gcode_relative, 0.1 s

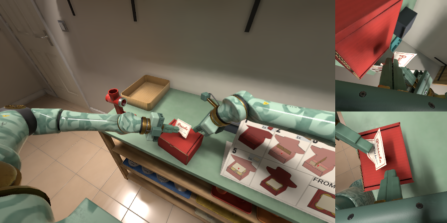R 512 77 156, 12 49 -86, 97 -24 0, 0. L 488 160 137, 53 -77 -36, 44 -11 89, 0. Base. Head 25 43. Camera 141 36 582, 67 31 -68, 43 -90 0

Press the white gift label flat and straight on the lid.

T1 G91 G1 X-3.9 Y1.1 Z-0.4
T2 G91 G1 X0.6 Y0.3 Z-3.1 A0.0 B0.0 C0.0 S0.3
